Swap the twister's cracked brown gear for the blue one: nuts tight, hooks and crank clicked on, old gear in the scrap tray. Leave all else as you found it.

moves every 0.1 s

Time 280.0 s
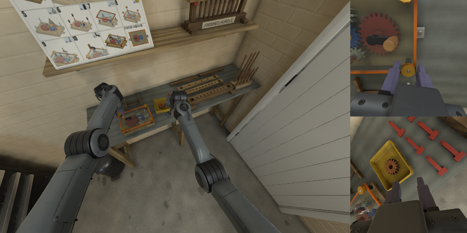C556 R493656374478587545593532483035e532620264 L407664362500600500405500468035e431593282 E500556

L500501499500477500500
L500500500500490500500
hold
hold
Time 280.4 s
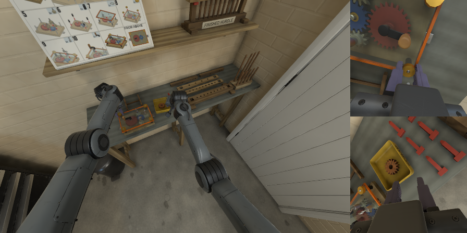C556 R493656374478587545593532483035e532620264 L407664362500600500414500448025e431593282 E500556

L500500501500500500500
hold
L500500500
hold
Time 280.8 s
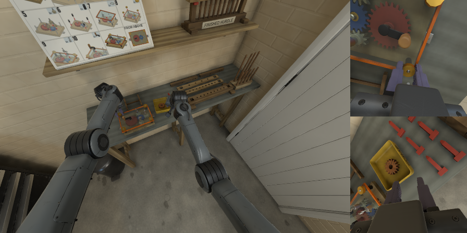C556 R493656374478587545593532483035e532620264 L407664362500600500415500448024e430593282 E500556

hold
L500499500500525500500e500508498
L500499500500550500500
L500499500500558500500e498519494
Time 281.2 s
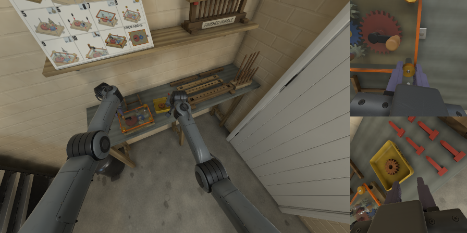C556 R493656374478587545593532483035e532620264 L407664362500600500402500483024e431596281 E500556

L500499500500559500500
L500499500500559500500
L499499500500558500500
L499499500500559500500
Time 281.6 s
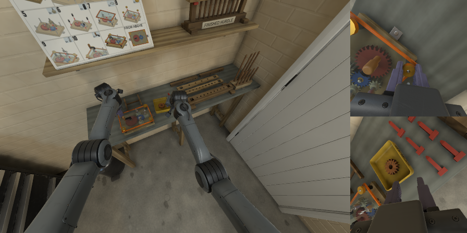C556 R493656374478587545593532483035e532620264 L407664362500600500425500566024e429605278 E500556

L499499500500559500500
L499499500500559500500
L499499500500559500500
L499499501500559500500
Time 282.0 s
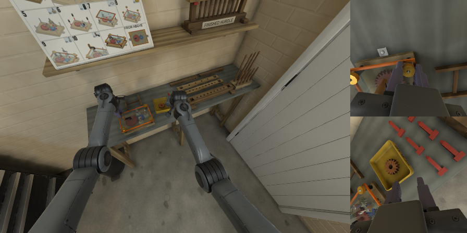C556 R493656374478587545593532483035e532620264 L407664362500600500505500600024e426611274 E500556

L499499501500559500500
L499499501500559500500
L499499501500559500500
L499499501500559500500
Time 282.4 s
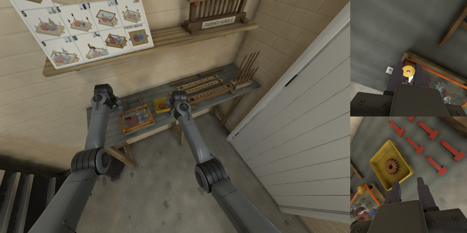C556 R493656374478587545593532483035e532620264 L407664362500600500581500558024e424613273 E500556

L499499501500559500500
L499499501500558500500e490488504
L499499501500559500500
L499499501500559500500
